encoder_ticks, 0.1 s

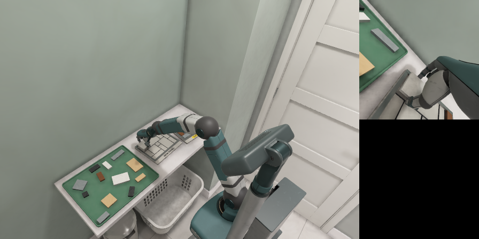R joints -7 33 98 11 -6, 678 86 45, 3 -6 -100, 98 20 2, 34, tips 15 13 124, 15 81 126, 7 44 67. Torso joints 594. Base. Camera -173 604 1109, 55 -52 -65, -64 -76 7
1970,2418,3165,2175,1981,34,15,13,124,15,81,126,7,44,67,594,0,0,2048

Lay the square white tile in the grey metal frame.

1969,2424,3169,2161,1971,20,15,19,124,16,76,125,7,44,67,594,0,0,2048
